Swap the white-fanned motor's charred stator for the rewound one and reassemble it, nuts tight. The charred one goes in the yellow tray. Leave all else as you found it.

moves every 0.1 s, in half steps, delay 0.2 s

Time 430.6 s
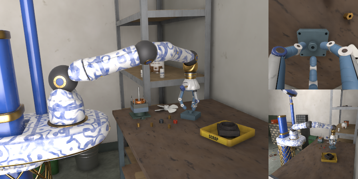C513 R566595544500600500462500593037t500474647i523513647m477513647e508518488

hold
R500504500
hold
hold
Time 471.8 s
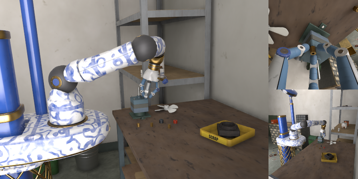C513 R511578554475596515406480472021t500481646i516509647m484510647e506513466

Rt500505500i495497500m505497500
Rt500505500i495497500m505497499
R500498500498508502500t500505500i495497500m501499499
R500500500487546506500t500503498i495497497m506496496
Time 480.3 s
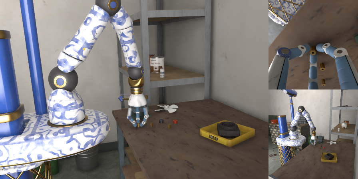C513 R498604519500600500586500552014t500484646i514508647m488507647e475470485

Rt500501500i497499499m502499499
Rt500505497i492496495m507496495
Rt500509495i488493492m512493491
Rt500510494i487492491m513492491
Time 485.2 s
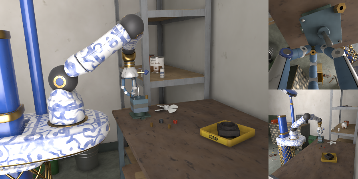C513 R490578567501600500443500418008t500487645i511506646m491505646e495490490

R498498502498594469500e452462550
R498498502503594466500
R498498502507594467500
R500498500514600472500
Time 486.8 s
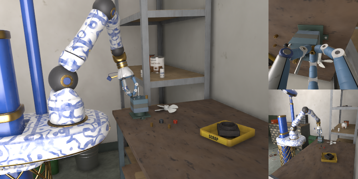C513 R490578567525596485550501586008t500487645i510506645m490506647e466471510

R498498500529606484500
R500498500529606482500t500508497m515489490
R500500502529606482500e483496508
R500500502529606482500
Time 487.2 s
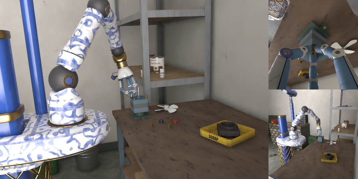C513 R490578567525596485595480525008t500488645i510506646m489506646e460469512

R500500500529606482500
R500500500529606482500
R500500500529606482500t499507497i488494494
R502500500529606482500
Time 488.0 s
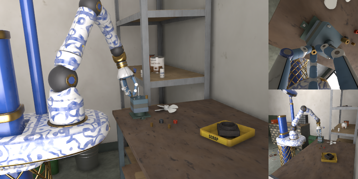C513 R490578567525596485521480404008t500488645i512506647m491506646e452468516

hold
Rt500505497i490496494m510492493
R502500500498496500500t500502499i497499498m503497498
Rt500499500i501500500m500501500
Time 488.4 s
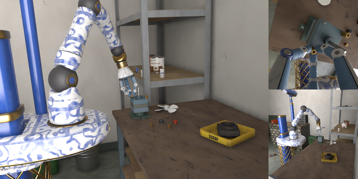C513 R490578567525596485516481403008t500488645i511506647m491506646e452468515

R500500502496490499500t500499500i501501500m499501500
R500500500487452506500t500498500i502501500m499501500
R500500500476408515500t500498500i502501500m498501500e524504489
R502500500469388518500t500496500i503501500m497501500
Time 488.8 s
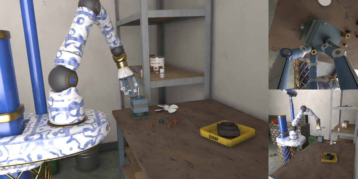C513 R490578567525596485522479405012t500486646i513507647m489507646e453468515

R502500500469384520500i503501500
R500500500469382520500i502501500m498501499
R500500500469384520500t500501500i502501500
R498502500469384520500t500500501i501501500m498501500
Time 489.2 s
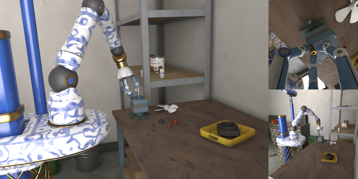C513 R490578567525596485585471457018t500483646i516509647m486508646e458469513

R500500500469382520500t500499501e530508488
R500500500469384518500
R500500500469384518500
R498500500469384520500t500499500
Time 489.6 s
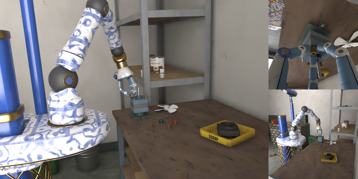C513 R490578567525596485589483543021t500482646i517509647m484509646e463470511

R498500500469384520500e530514488
R500500498469384520500
R500500498467384519500
R500500498467382517500
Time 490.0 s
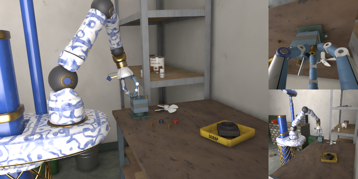C513 R490578567525596485526508596022t500481646i517510647m484509646e469473508

R500500500469382518500e532516488
R500500500469384520500
R502500500469384520500
R500500500469384520500
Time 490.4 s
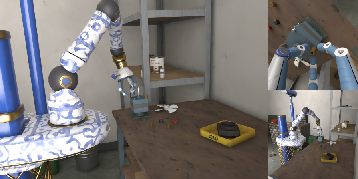C513 R490578567525596485444527578022t500481646i517510647m484509646e476476506

R498500498467384517500e532524490
R500500500469384518500
R502500500469382520500
R500498500469382520500
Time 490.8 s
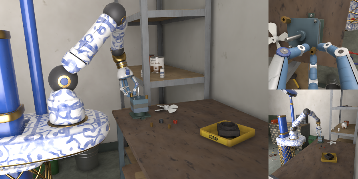C513 R490578567525596485403526502022t500481646i517510647m484509646e482481504

R500500500469384518500e529526492
R500500500469384518500
R502500500467384519500
R500500500467382519500e527530496
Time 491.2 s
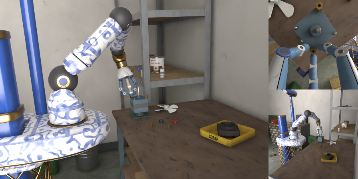C513 R490578567525596485435505424022t500481646i517510647m484509646e488486502

R500500500471390518500
R500500498482432512500
R500500500493474503500
hold
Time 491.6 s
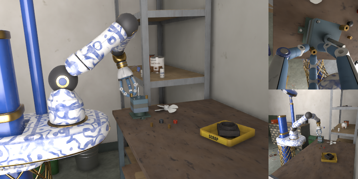C513 R490578567525596485510482402022t500481646i517510647m484509646e492491501

hold
R500500498500502500500t500502500i497498499m501499500
R500500498500504500500t500505500i495497499m503498500
R500498500
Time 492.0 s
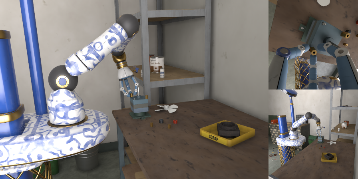C513 R490578567525596485514481403022t500481646i517510647m484509646e492491501

R500498500502508498500t500505500i496498500m503498500
R498500500513546492500t500505500i496498500m504498500
R498500500524590485500t500505500e486482502
R500500500531612482500t500499500i500501500m504498500
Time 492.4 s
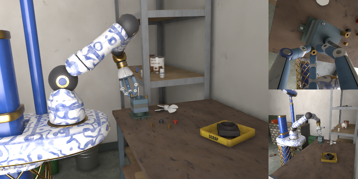C513 R490578567525596485507483402013t500486647i512507646m487507646e491489502

R500500498531616480500t500503498i495498497m503498498
R500500498531618480500t500508495i490495494m507495495e473474506
R500500500533618481500t500513494i485492492m512492492
R500498500533616481500
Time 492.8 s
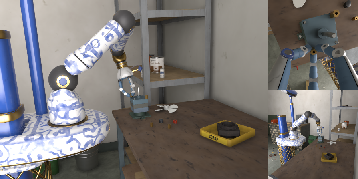C513 R490578567525596485433506426011t500486647i512507647m489507647e486484503

R498498500531616480500i487493493e475476508
R498498500531616482500i488493493
R500498500531618482500i489493494
R500498500531616480500
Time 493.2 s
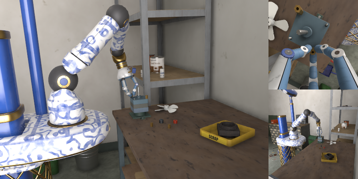C513 R490578567525596485404526505008t500487647i510505645m489506646e480479505

R500498500531616480500
R500498500531616480500e473484508
R500500500531616480500t500512493i491494495
R500500500531616480500
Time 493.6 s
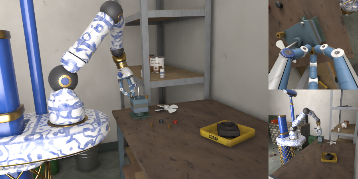C513 R490578567525596485446527580008t500487647i509505645m489506646e474475507

R500500500531616480500
R500500500533618481500m512491493
R500500500533616481500e477490509
R500498500531616480500
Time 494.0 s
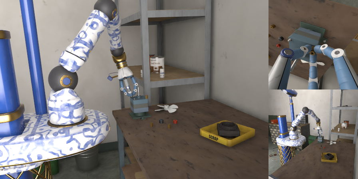C513 R490578567525596485529508596008t500488646i509505645m489507646e467472510

R502498500531616482500m513490491
R500500500531616480500
R500500500531616480500
R502500500531616480500
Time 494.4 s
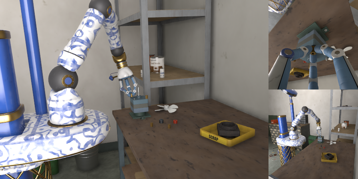C513 R490578567524596485590483540008t500489646i510506646m489507647e462470512

R502500500531618480500
R502500500531616480500t500509496i489493494m512489491e481496507
R500500498529608482500
R500500498518570488500
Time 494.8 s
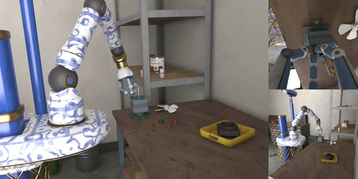C513 R490578567525596485584471455008t500489645i511506646m489507646e457469514

R500500500507528495500
Rt500508497i489494494m509491494
Rt500506498i491496495m507492495
Rt500505498i493497496m505494496
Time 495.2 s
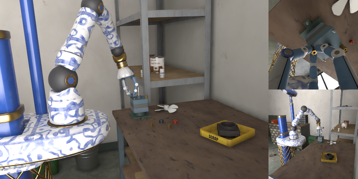C513 R490578567525596485556473422008t500489645i512506647m490507646e455468514

R502500498500498500500t500502499i498499499m502498499
R502500498500496500500t500500499i501500500m500500499
Rt500499500m499500500
R500500500498492500500t500498500i502501500m499501500
R500500500487454506500t500498500i502501500m498501500
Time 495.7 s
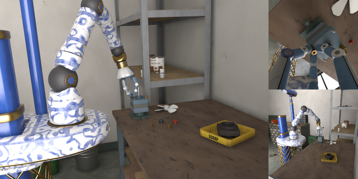C513 R490578567525596485557473423011t500488646i513506647m488507646e455468514

R500500500476412515500t500496500i503502500m497502500
R500500500471392518500
R500500500469388518500
R498500500469386518500i502501500e530508490
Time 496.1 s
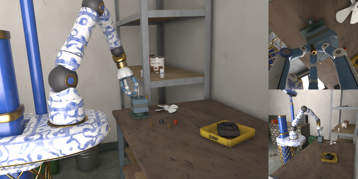C513 R490578567525596485585471457016t500484646i515508647m486509646e458469513

R500500500469386518500t500499500m499500500
R500500500469386520500t500498500
R498500502469388520500
R500500500469388518500i500501499
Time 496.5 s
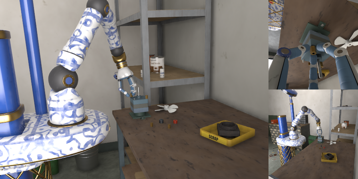C513 R490578567525596485590482540020t500483646i517509647m485509646e463470511

R500500498471386518500e528512488
R500500498469388520500m499500501
R500500500469388518500
R500500500469386518500
